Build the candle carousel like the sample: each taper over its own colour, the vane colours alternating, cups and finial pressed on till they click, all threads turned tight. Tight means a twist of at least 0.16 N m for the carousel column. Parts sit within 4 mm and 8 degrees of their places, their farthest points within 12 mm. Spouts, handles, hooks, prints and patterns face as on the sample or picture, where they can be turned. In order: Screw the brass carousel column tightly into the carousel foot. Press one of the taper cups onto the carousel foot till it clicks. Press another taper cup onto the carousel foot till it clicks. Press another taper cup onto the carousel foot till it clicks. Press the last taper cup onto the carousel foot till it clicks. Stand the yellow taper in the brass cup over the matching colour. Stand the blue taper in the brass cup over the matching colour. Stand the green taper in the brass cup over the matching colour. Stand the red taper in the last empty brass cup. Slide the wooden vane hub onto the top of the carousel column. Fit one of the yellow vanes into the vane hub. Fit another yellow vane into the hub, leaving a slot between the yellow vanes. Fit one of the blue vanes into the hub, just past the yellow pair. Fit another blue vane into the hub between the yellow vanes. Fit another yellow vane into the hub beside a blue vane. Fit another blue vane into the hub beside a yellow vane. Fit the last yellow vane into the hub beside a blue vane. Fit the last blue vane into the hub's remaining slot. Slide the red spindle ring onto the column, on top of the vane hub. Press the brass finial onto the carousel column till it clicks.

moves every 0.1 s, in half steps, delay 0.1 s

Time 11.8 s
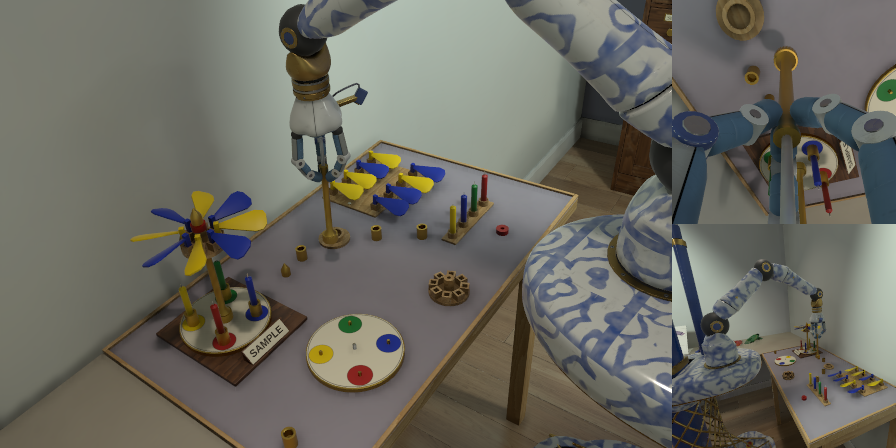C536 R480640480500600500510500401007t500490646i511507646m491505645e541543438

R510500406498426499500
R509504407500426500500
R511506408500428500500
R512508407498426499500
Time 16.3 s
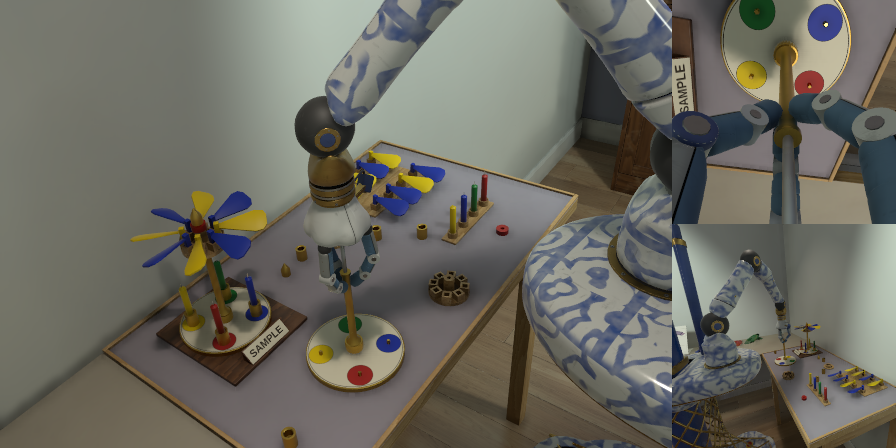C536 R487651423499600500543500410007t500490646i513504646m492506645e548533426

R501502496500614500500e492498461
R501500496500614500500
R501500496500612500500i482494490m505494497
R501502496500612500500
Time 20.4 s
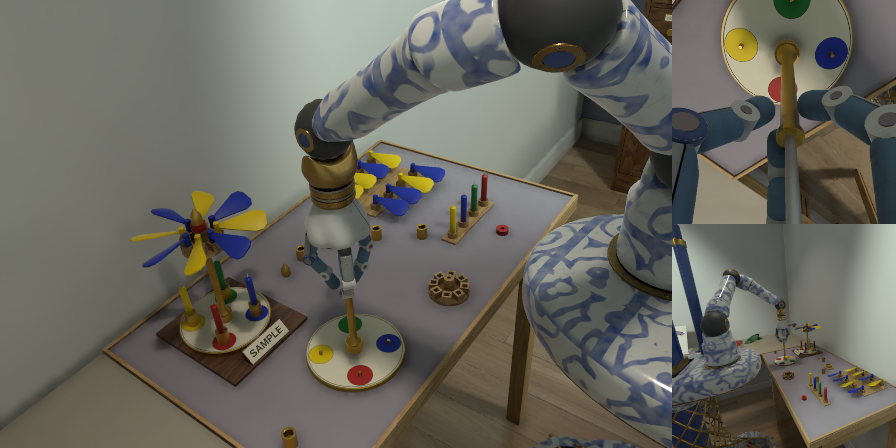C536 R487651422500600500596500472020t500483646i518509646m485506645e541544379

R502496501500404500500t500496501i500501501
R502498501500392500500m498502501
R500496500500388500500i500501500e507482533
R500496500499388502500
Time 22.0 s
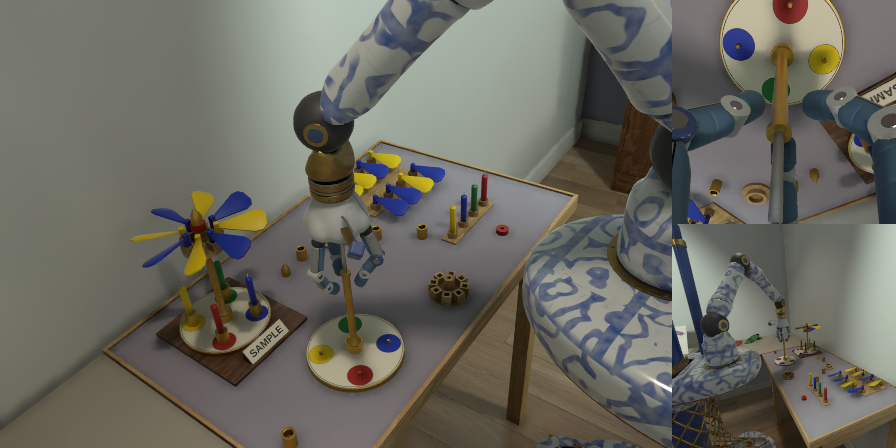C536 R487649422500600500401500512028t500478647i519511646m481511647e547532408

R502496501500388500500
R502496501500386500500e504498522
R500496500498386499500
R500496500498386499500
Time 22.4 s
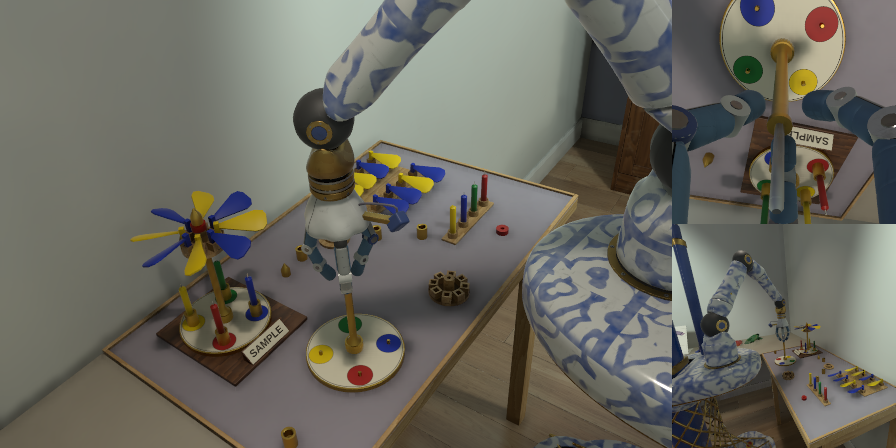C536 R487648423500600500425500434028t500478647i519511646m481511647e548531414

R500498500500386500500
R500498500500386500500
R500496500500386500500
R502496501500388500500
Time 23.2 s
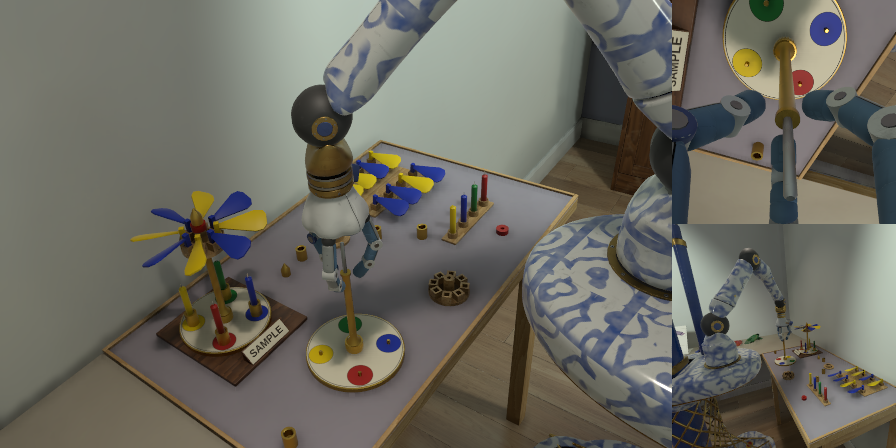C536 R487647422500600500577500436028t500478647i519511646m481511647e550532427

R500496500500400500500t500506500i493496500m505498500
R500498500500414500500i491495500m505497500e504510537
R500498500500450500500t500506500i496498500m505497500
Rt500506500i500500499m505497500
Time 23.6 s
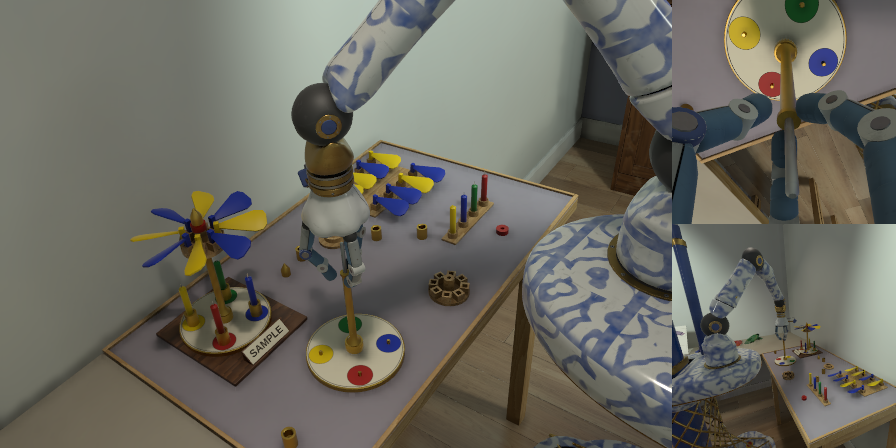C536 R487646422500600500600500499018t500483647i514509647m485509647e551533433

R498500499500498500500t500502499i496497498m503498498
Rt500504497i491494495m507496495
R500500500t500507495i486491492m511493492
Rt500506496i488493493m510494494
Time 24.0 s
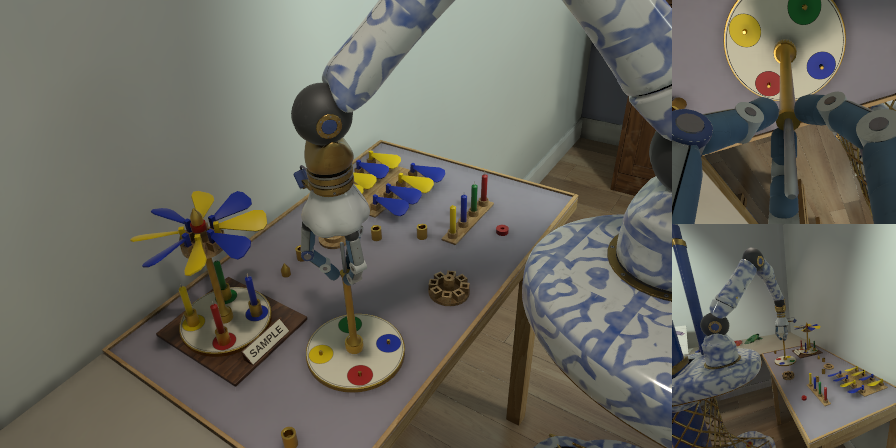C536 R487646423500600501600500503012t500488645i514508646m488507646e551534434

R500498500500506500500t500506497i486492493m511494494
R502498501500536500500t500507497i485492492m513494493
R503498502500570500500
R503498502500594500500t500504498i490495495m508496496
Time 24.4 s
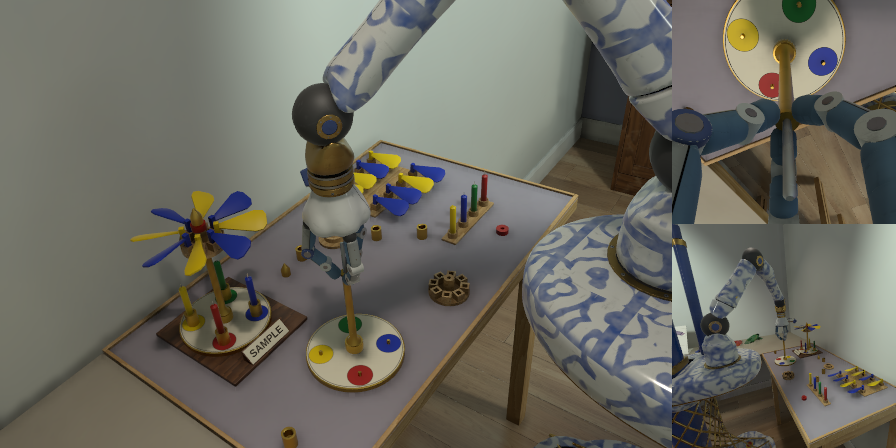C536 R487646423500600500599500484011t500488645i513507646m488506645e551534433

R502498501500608500500i489495494
R503498499502612501500t500506497i487495494m510495495
R503498499502614501500t500508496i486495493m511494494
R501498498500614500500i485494492m512494493
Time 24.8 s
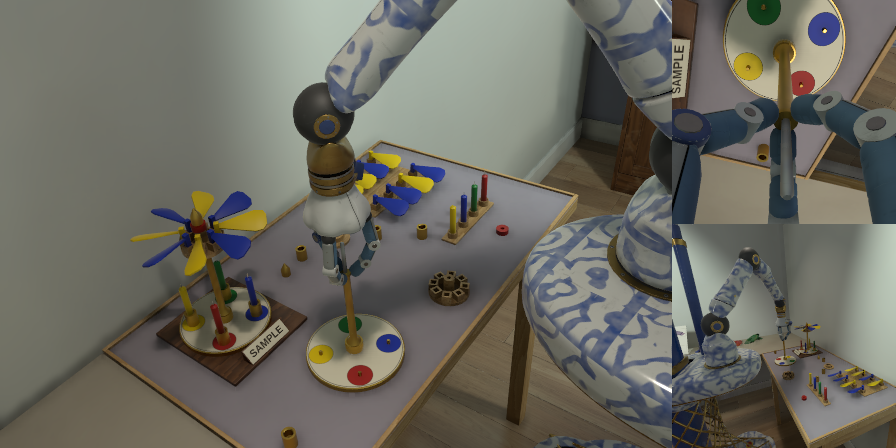C536 R488646423500600500557500418011t500487645i513506646m488506645e551532428

R500498500500614500500t500509495
R501498498500614500500
R501498498502612501500
R501496498502614501500
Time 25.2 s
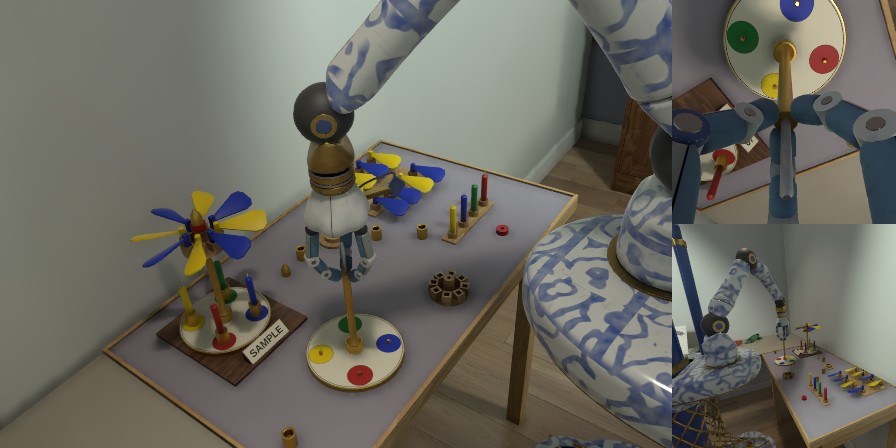C536 R488646423500600500476500403010t500487645i513506646m488506645e550531422

R501496498500616500500e496496466
R501498498500616500500
R499498497500612500500
R499496497500614500500
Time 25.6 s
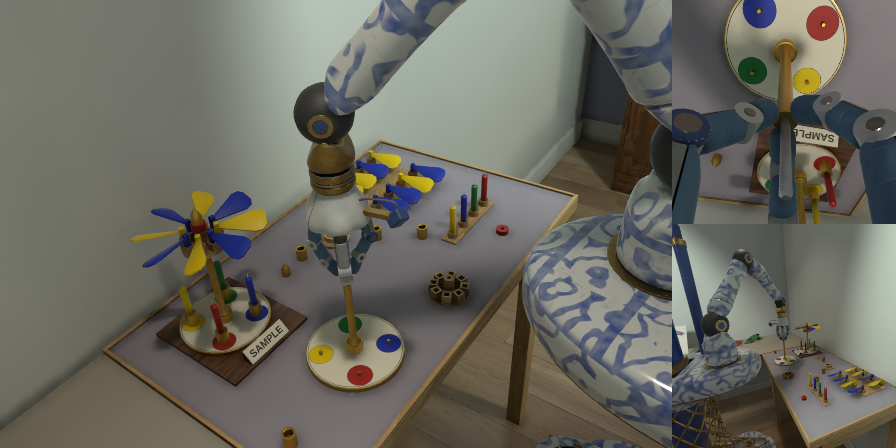C536 R488646423500600500411500455010t500487645i513506646m488506645e549530415

R499496497502614501500
R499498497502614501500
R498498499500614500500
R498496499500614500500
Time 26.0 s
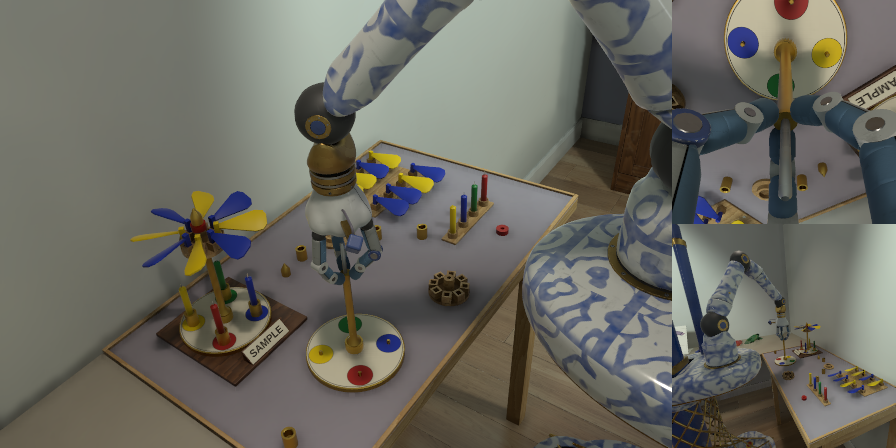C536 R488646423500600500408500538011t500487645i512506646m488506645e549531410

R498496499502614501500
R498498499502614501500e497506464
R498498499500612500500i485495492
R499496502500614500500
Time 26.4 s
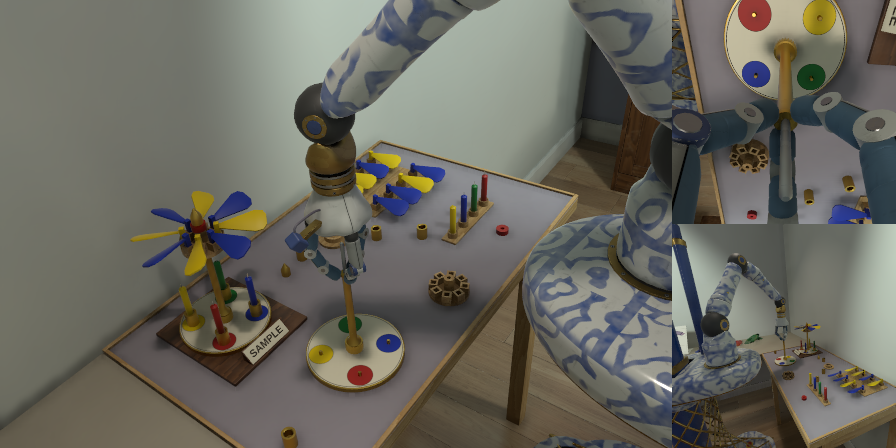C536 R488646423500600500467500595011t500488645i512507646m488506645e548532403

R499496502502616501500
R500498500503614499500
R500498500500614500500
R499496502500614500500e494514462
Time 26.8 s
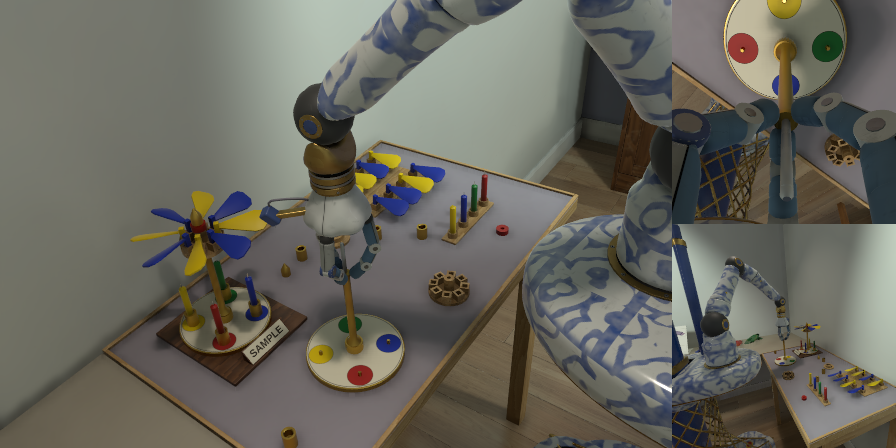C536 R488646423500600500551500586011t500488645i512507646m488506645e547534397

R502496501501612498500
R502498501503614499500
R502498501502612501500
R502496501500602500500
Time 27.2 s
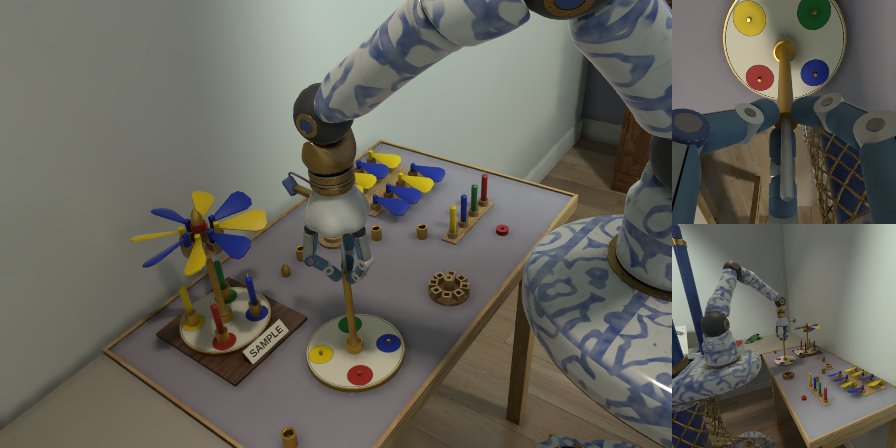C536 R488646423500600500598500518011t500488645i512507646m488506645e545537389

R500496500501584498500
R501498498501550498500
hold
Rt500506497i487495493m510495494
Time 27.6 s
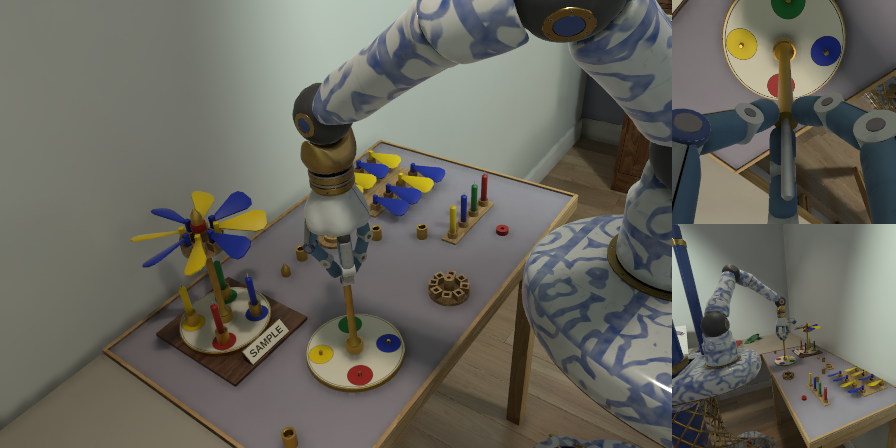C536 R488646423500600500595500468011t500488645i512507646m488506645e544540384

Rt500507496i486494492m512494493
Rt500504498i491497495m507496496
R502496501t500502500i497499499m502499499
Rt500500499i500501500m500501500
Rt500499500i501501500m499501500
Rm499501500
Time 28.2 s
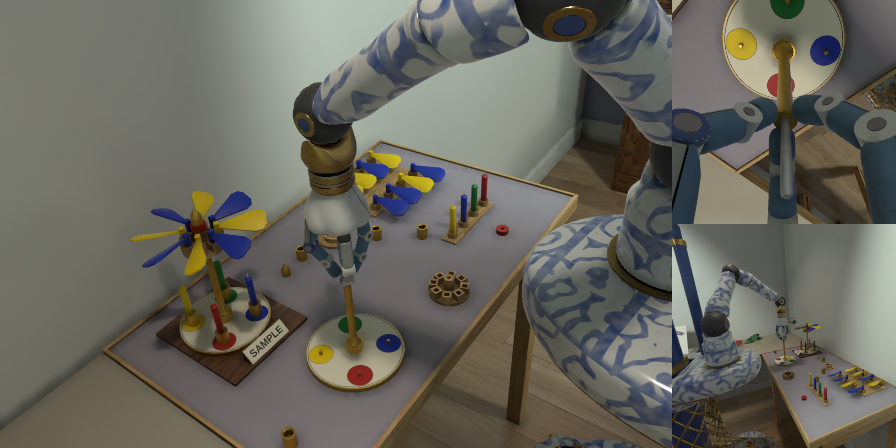C536 R488646423500600500595500468013t500486645i513507647m487506646e544540384

Rt500499500
R500500500500494500500t500498500i502501500m498501500
R500500500500464500500t500496500i503502500m497502500
R500500500500432500500i504502500m497502500
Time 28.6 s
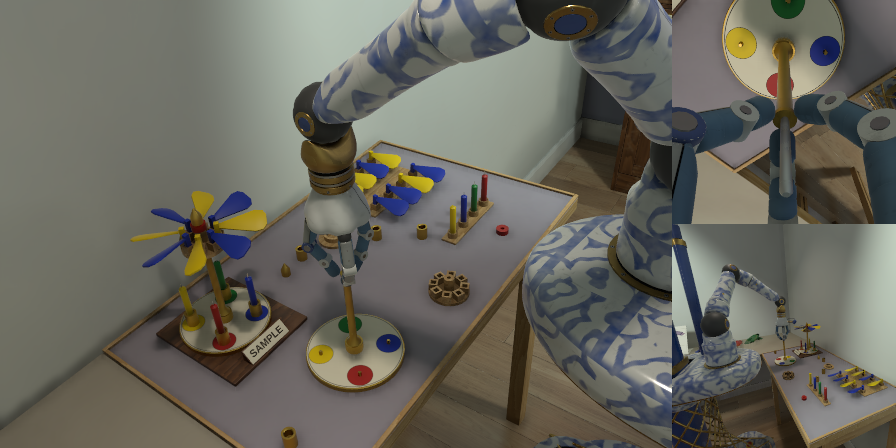C536 R488646423500600500596500474017t500484645i515508646m485507646e544540384

R500498500499408502500t500497500i503502500m497502500
R500498500499394502500t500497501m498502501
R502500501500386500500t500497501i502501500m498502501
R502500501500386500500e504488529
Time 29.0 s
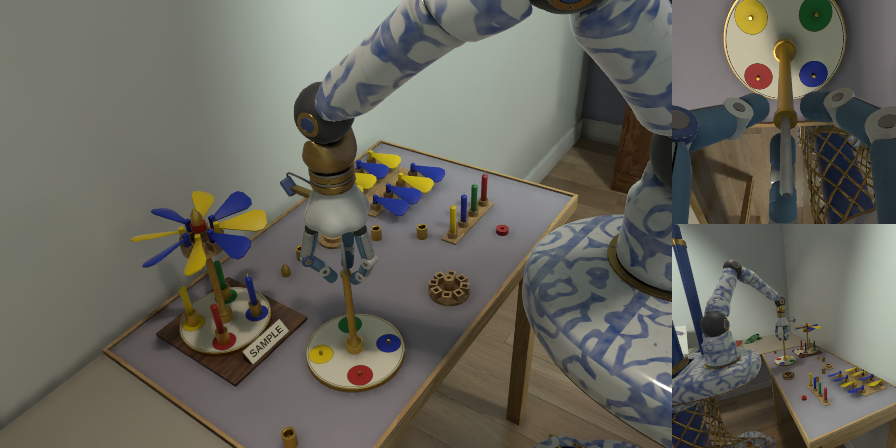C536 R488646423500600500590500543024t500480646i518510646m482509646e546536390

R500498500498386499500
R500498500498386499500
R500500500499386502500
R500500500499386502500
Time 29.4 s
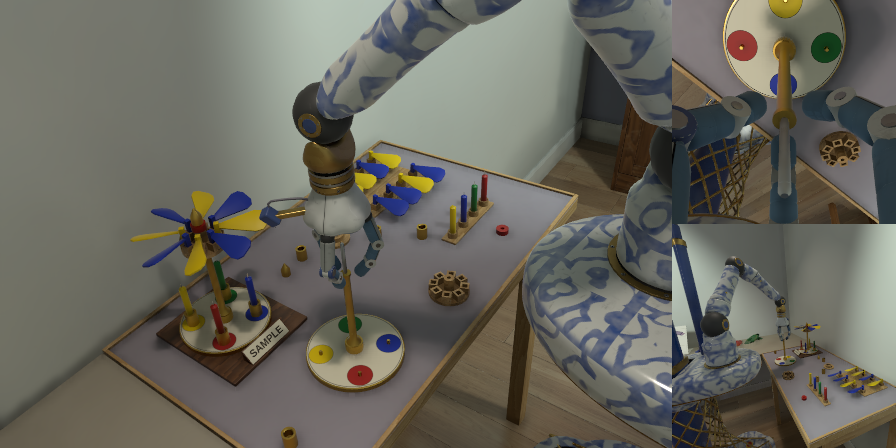C536 R488646423500600500526500597027t500479646i519511646m481510647e547533397

R500498500500388500500
R500498500498388499500
R500498500498388499500
R502500501500386500500
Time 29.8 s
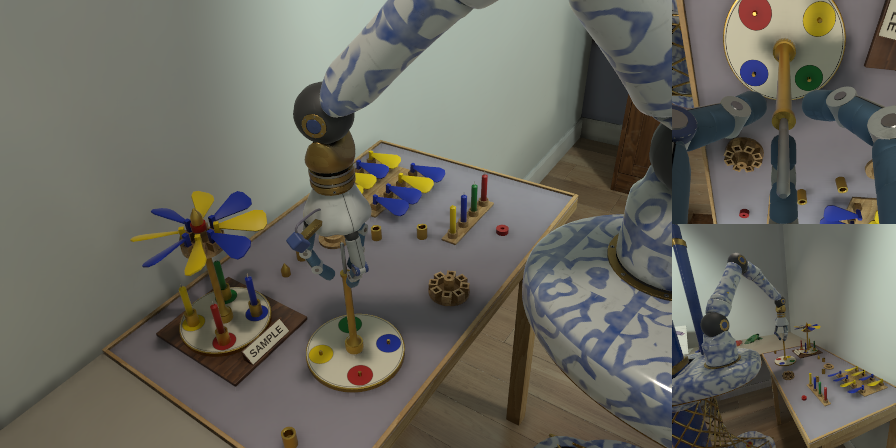C536 R488646423500600500445500584027t500479646i519511646m481510647e548532404

R502500501500384500500
R500500500498386499500
R500500500498388499500e502498523
R500500500500386500500
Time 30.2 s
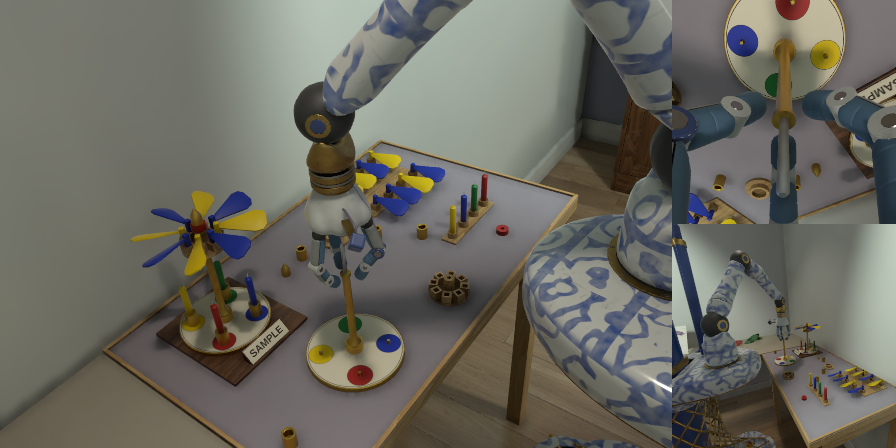C536 R488646423500600500401500513027t500479646i519511646m481510647e549531411

R500498500500386500500
R500498500498388499500
R500500500498388499500
R500500500500388500500
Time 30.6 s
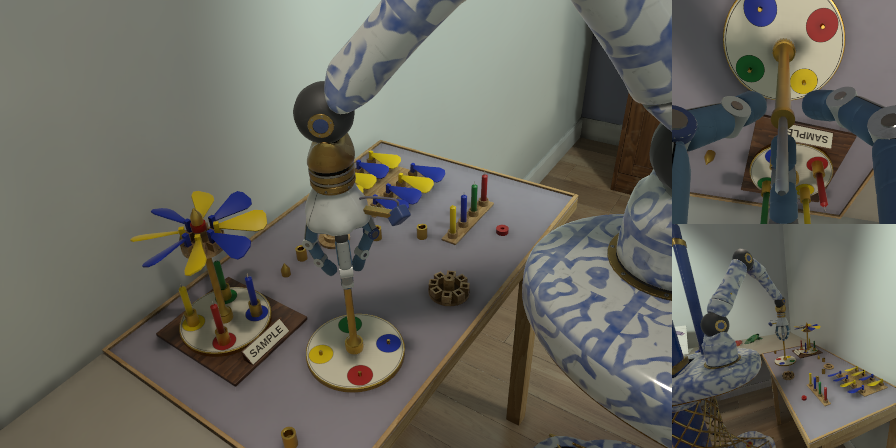C536 R488646423500600500425500434027t500479646i519511646m481510647e550530416

R500500500500384500500
R500500500500386500500
R500500500498388499500
R502500501498386499500e502504523
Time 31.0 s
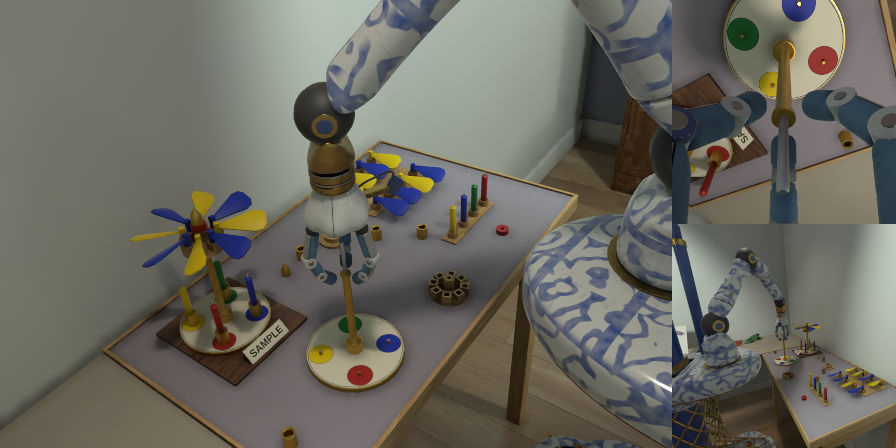C536 R488646423500600500501500400027t500479646i519511646m481510647e550531422

R502500501500386500500
R500500500500386500500
R500500500500386500500
R500500500500388500500t500502500i498499500m502499500
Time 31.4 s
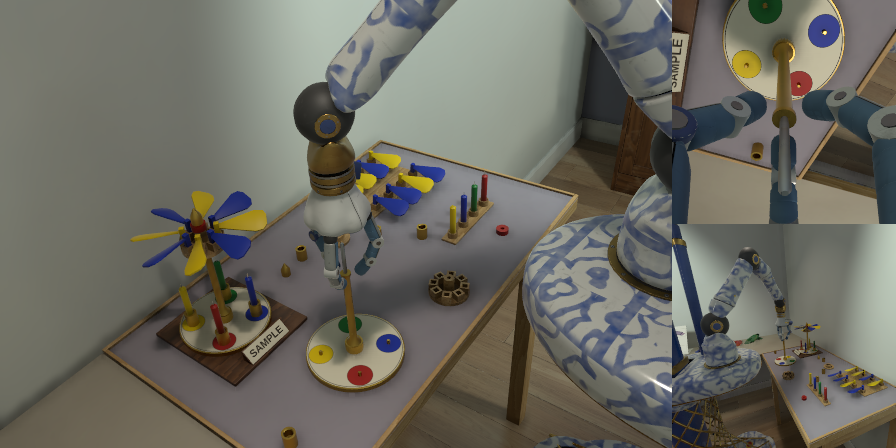C536 R488646423500600500576500435027t500479646i519511646m481510647e551532428

R500498500498396499500t500508500i493496500m504498500
R500500500498416499500t500507500i491495500
R502500501500450500500t500504500i496498500m505498500
Rt500504500i496498500m505498500
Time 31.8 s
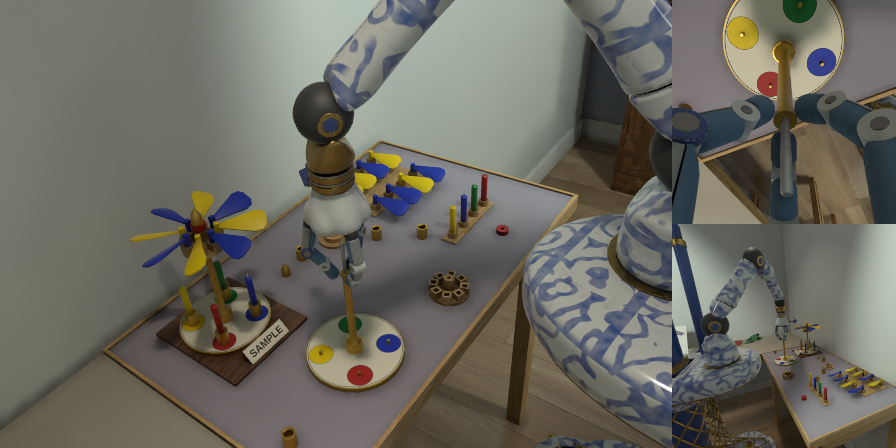C536 R488646423500600500600500499016t500485646i513508647m485509647e551534434

Rt500501500i500500499m504497500
Rt500503499i495497498m503498498
R500500500t500505497i491495495m506496495
Rt500508496i488493494m509495494
Ri489494494
hold
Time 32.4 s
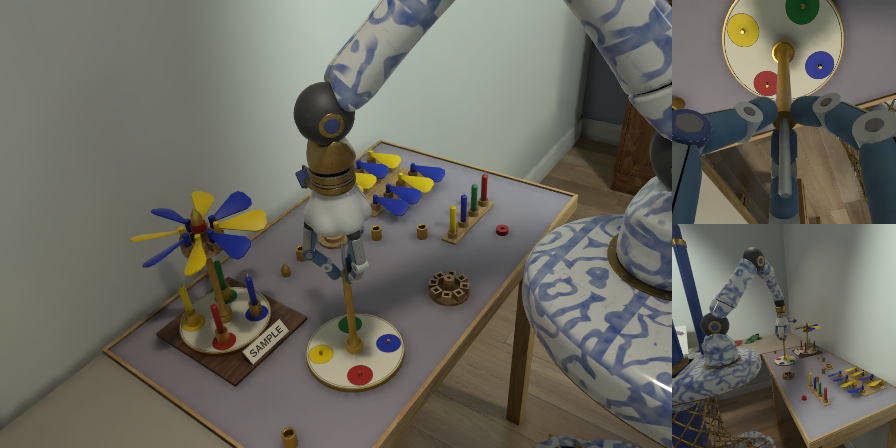C536 R488646423500600500600500502011t500486646i512507646m488507646e551534435

R500498500500520500500
R500498500500554500500m509495495
R500498500500582500500t500508496i489494494
R500498500500600500500i487494494m509493495
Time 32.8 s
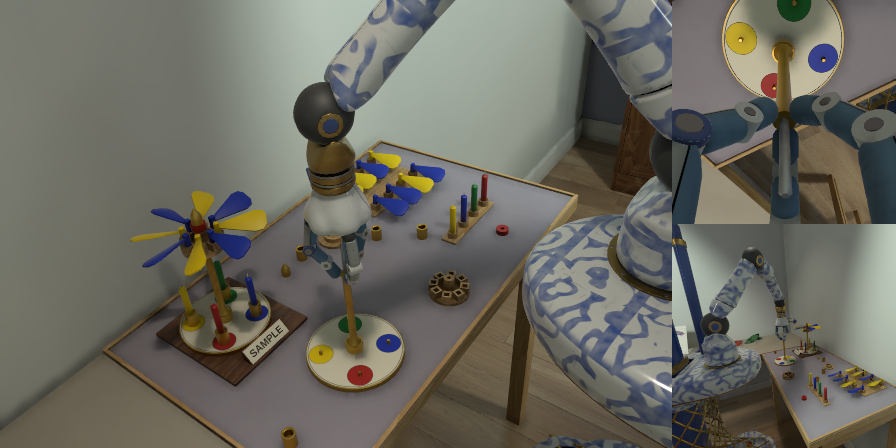C536 R488646423500600500597500476011t500487646i512506646m489508646e551533434

R500498500502610501500t500509495i486494492m510492493
R501498498502614501500t500510495i485494492m511491493
R500498500502616501500
R500498500500612500500
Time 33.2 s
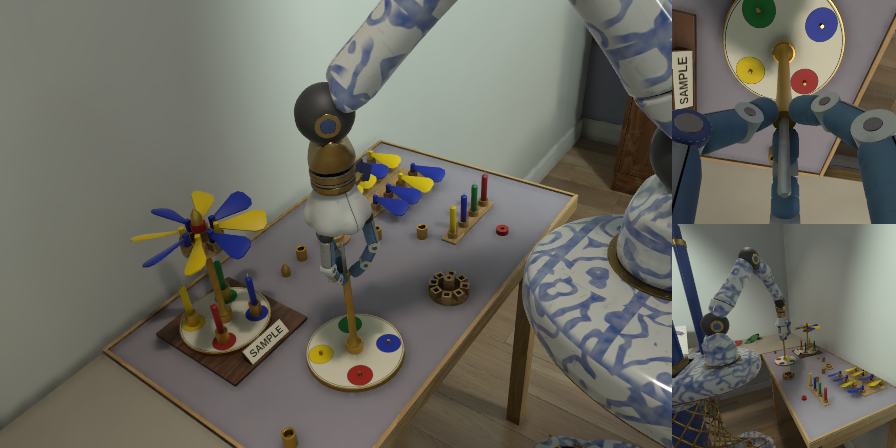C536 R488646423500600500547500412011t500487646i512505646m489508645e551532427

R498498499500612500500
R498498499500614500500
R500498500502612501500
R500498500502614501500
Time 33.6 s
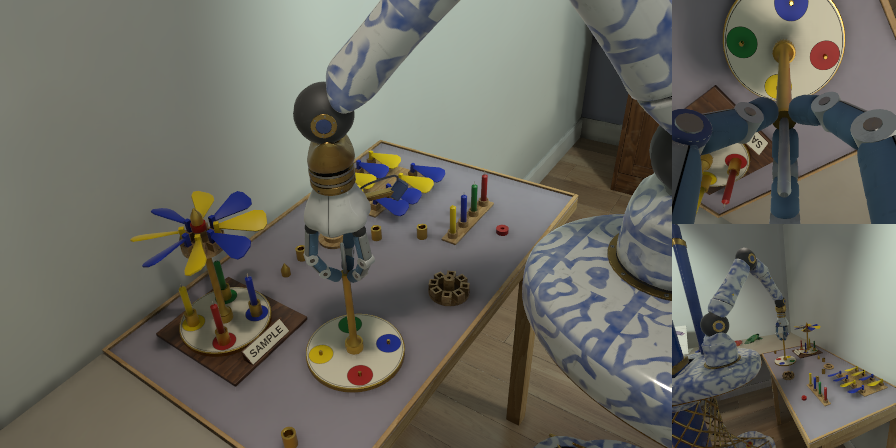C536 R488646423500600500465500406011t500487646i512505646m489508645e550531422

R498498499500614500500i484495492m510491494
R500498500500616500500
R500498500502612501500
R500498500502614501500
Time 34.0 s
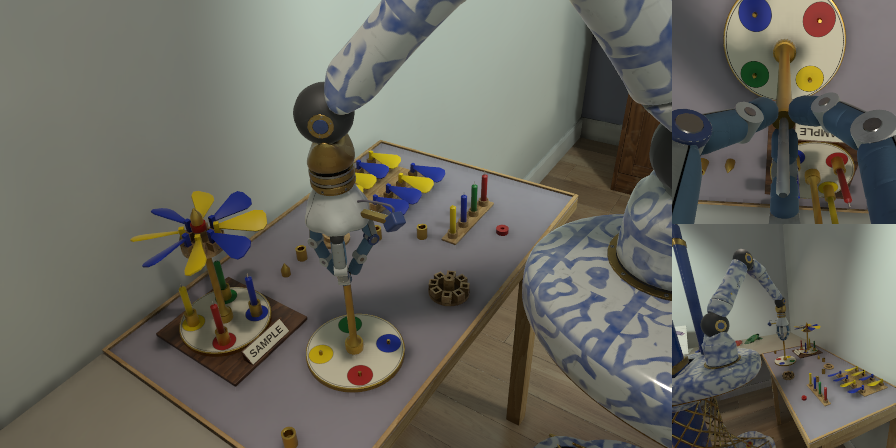C536 R488646423500600500406500465011t500487646i511506646m488507646e550531416

R500498500500614500500e496502466
R500498500500614500500
R500498500502612501500
R500498500502612501500
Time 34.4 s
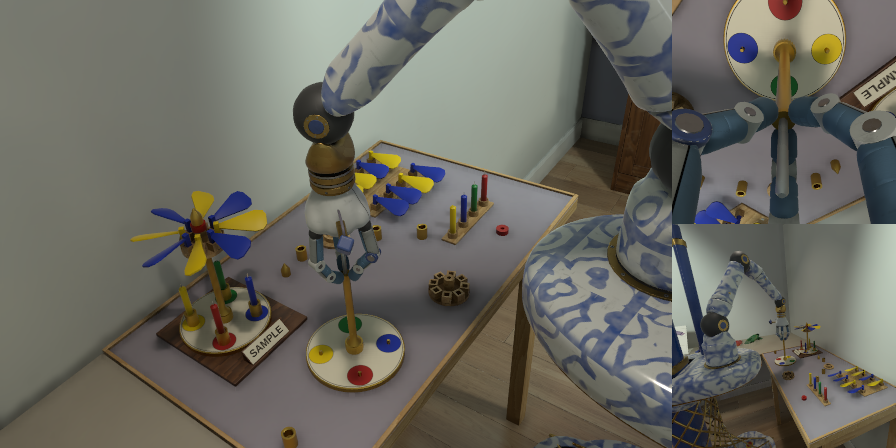C536 R488646423500600500412500548011t500487646i511506646m488507646e549531409

R500498500500614500500
R502498501500616500500
R502498501500612500500
R502498501500612500500
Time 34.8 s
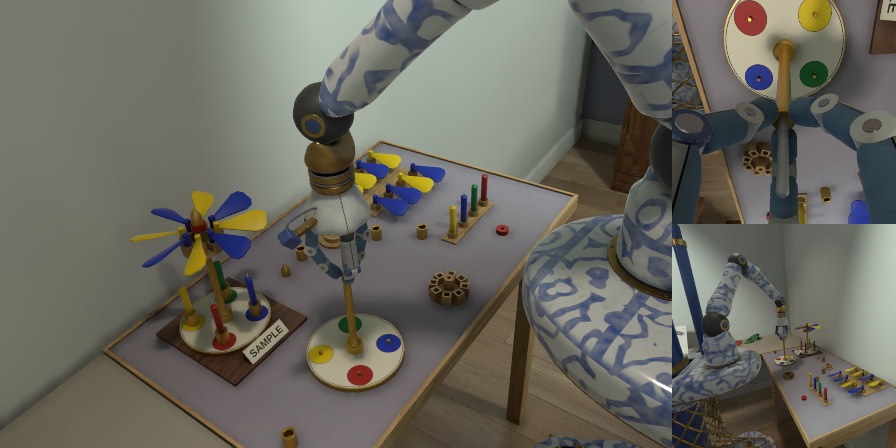C536 R488646423500600500479500598010t500487646i511506646m488507646e548532404

R500498500502614501500
R501500498503616499500e493512459
R501500498501614498500
R501498498500614500500
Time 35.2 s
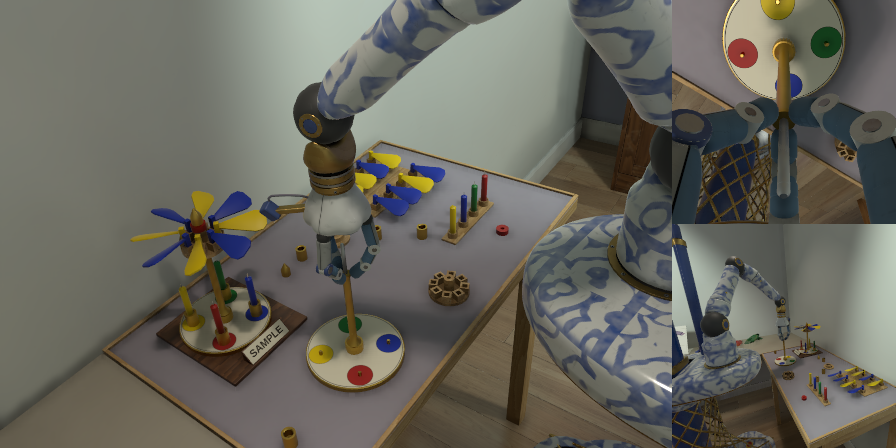C536 R488646423500600500560500580010t500487646i511506646m488507646e547533397

R501498498500614500500
R501498498500612500500
R501500498501608498500
R501500498501596498500e492520461
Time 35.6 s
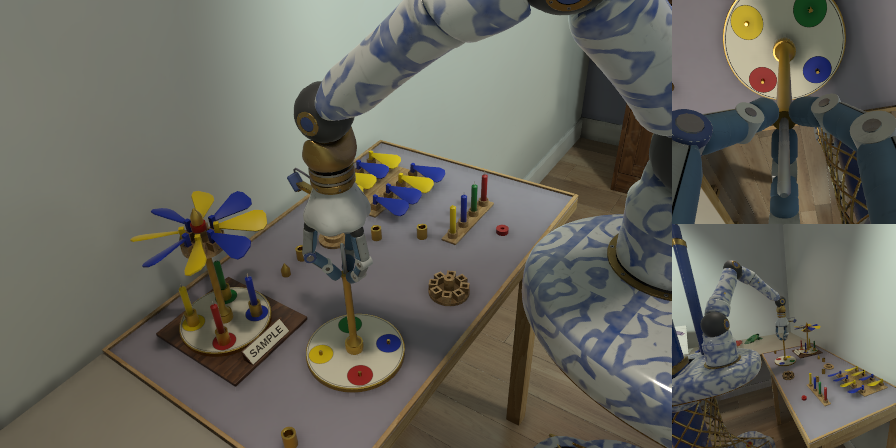C536 R488646423500600500600500509010t500487646i511506646m488507646e546536390

R501498498500570500500
R499498497500532500500
hold
hold
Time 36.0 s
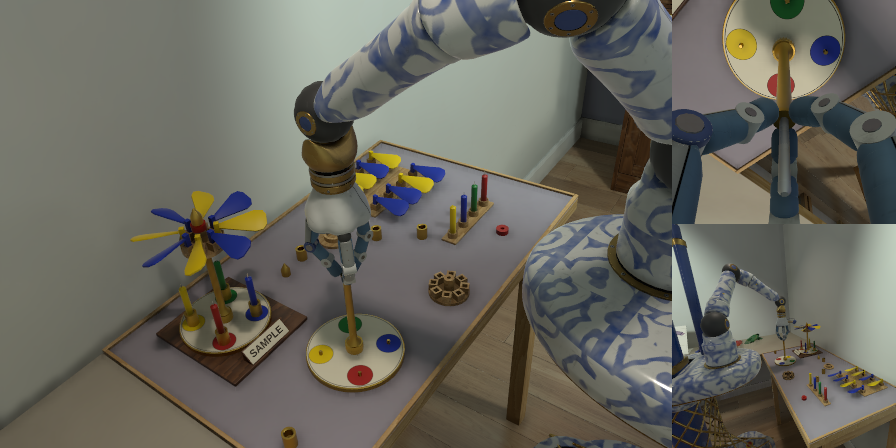C536 R488646423500600500595500468010t500487646i511506646m488507646e545539384

Rt500508496i488496494m508493495
Rt500503499i496499498m503498499
Rt500499500i501500500m499500500
Rt500499500i501500500m499501500
Rt500498500i501501500m498501500
Rt500498500m497501500
R502500501500500500500t500498500i500501499m498501500
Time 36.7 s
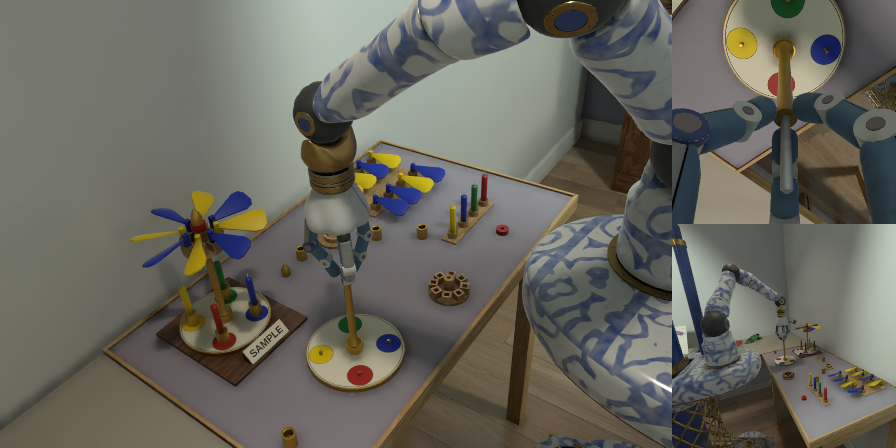C536 R488646423500600500595500468015t500485646i515507647m487508646e544539384

Ri500501499m499500500
R500500500500494500500t500499500i501501499m499500500
R500500500500464500500t500496500i504503500m497502500
R500500500500432500500t500495500i504503500m496502500
R502500501500406500500
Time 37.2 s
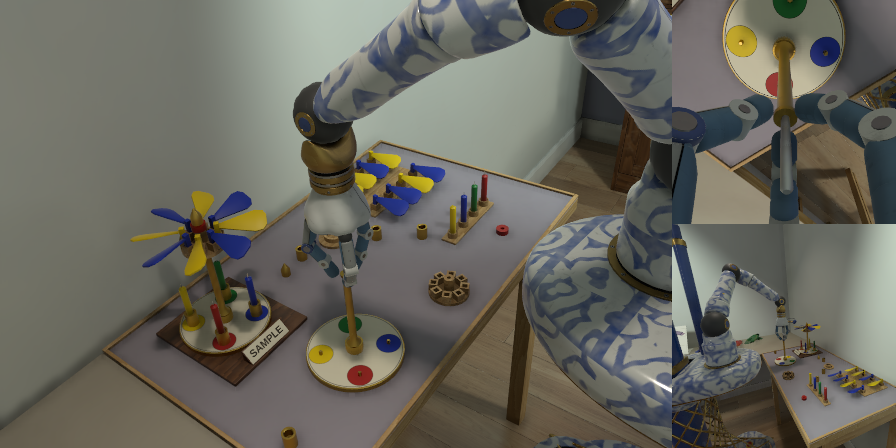C536 R488646423500600500598500478019t500483646i515509646m485509646e545539385

R500500500500394500500
R500498500500390500500
R500498500499388502500
R502500501497386501500
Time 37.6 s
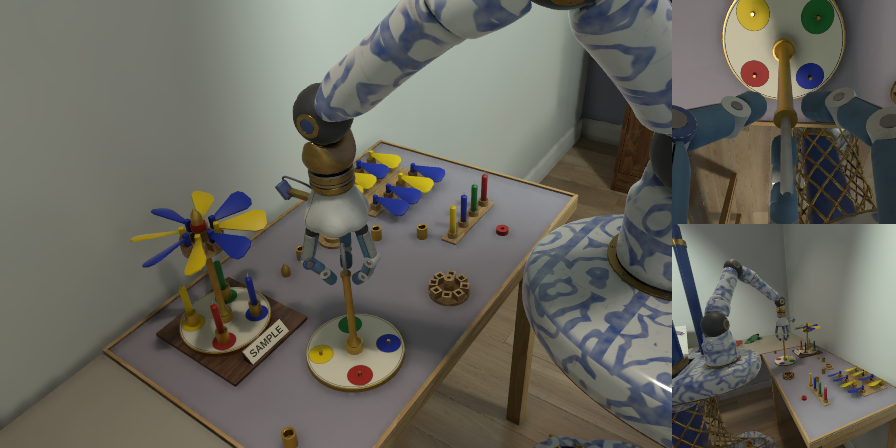C536 R488646423500600501586500551027t500479646i519511646m481511646e546535392

R500500500498386499500
R500498500500388500500
R500498500500386500500
R502500501500388500500
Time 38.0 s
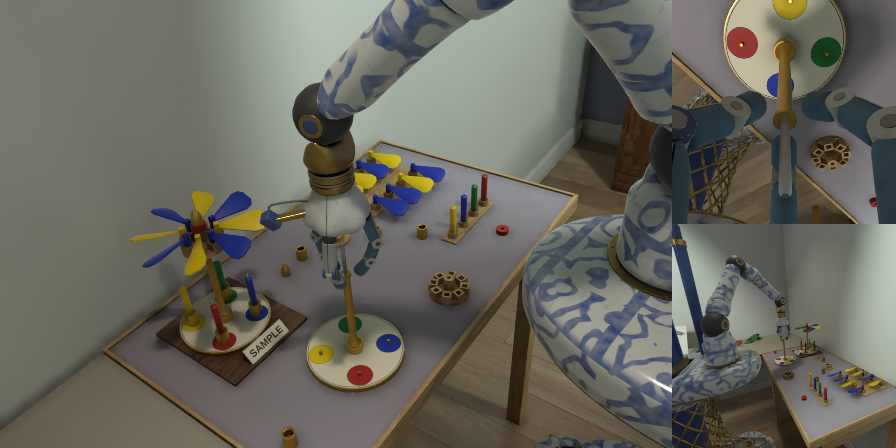C536 R488646423500600500518500598027t500479646i519511646m481511646e547532400

R500500500498388499500
R500498500498388499500e503496524
R500498500498388499500
R500500500498388499500
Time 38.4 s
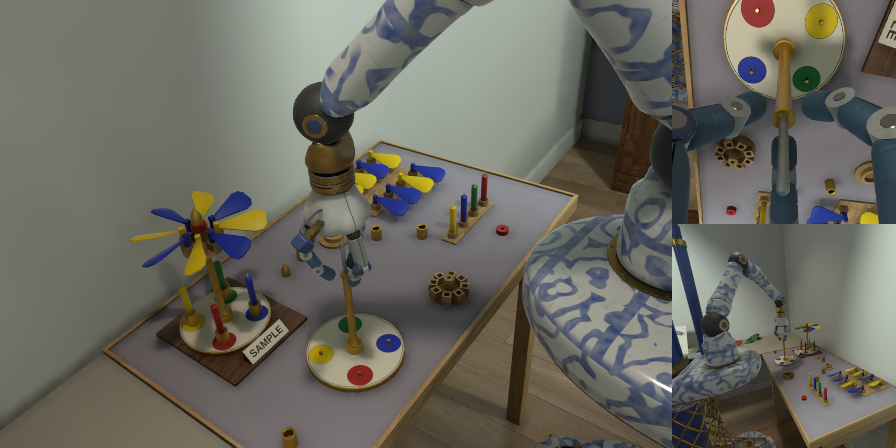C536 R488646423500600500439500579027t500479646i519511646m481511646e548531406

R500500500500388500500
R500500500499388502500
R500500500498388499500
R501500503498386499500
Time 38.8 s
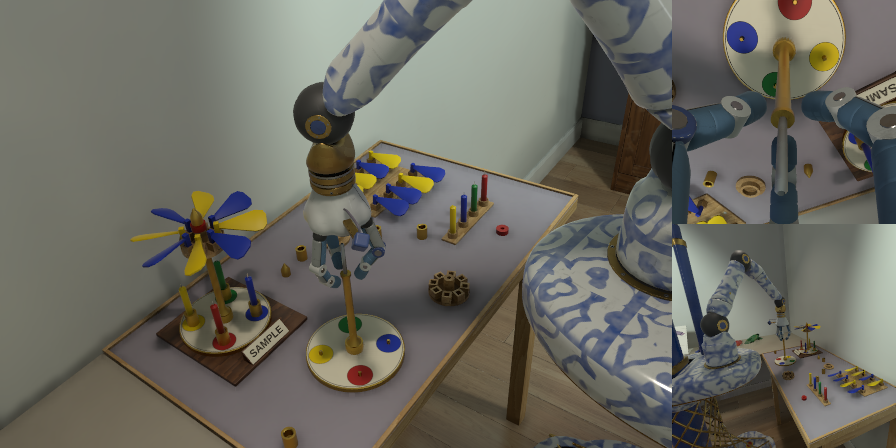C536 R488646423500600500400500507027t500479646i519511646m481511646e549531412

R500500500500388500500
R500498500500388500500
R500498500498388499500
R500500500498390499500
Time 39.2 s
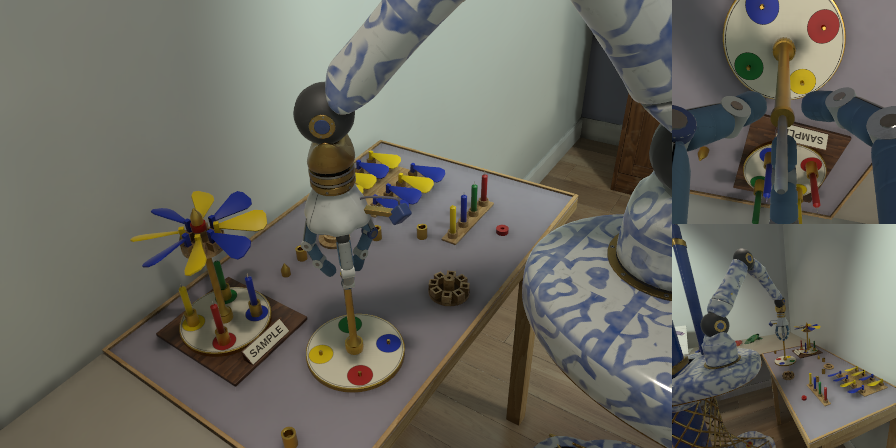C536 R488646423500600500429500429027t500479646i519511646m481511646e550531418

R500500500500386500500
R500500500500388500500e501502520
R502500501500390500500t500502500i498499500m502499500
R500500500500402500500t500507500i493496500m506496500
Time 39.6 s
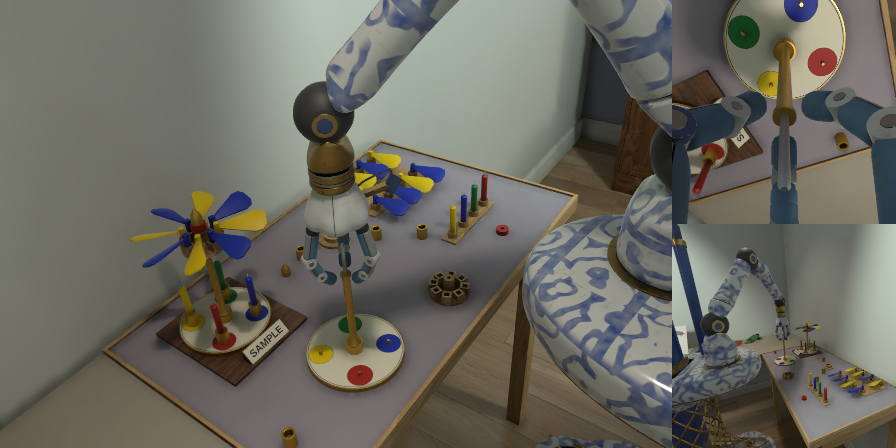C536 R488646423500600500506500400027t500479646i519511646m481511646e550531424

R500500500500416500500t500501500i498499500m501499500
R500500500500450500500t500504498i493496497m507496497
R502500501500484500500t500502500i497498500m503499500
Rt500503501
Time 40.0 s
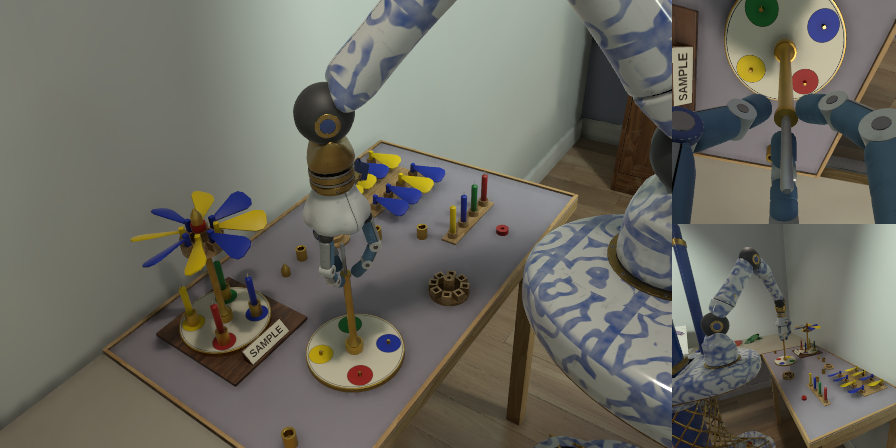C536 R488646423500600500561501420019t500482646i514509646m485509646e551532428

R500498500500500500500i502501501m501499501
Rt500503501m498501501
Rt500502499i495497498m504498498
Rt500506497i489494496m509495496
Rt500504497i491495496m507496496
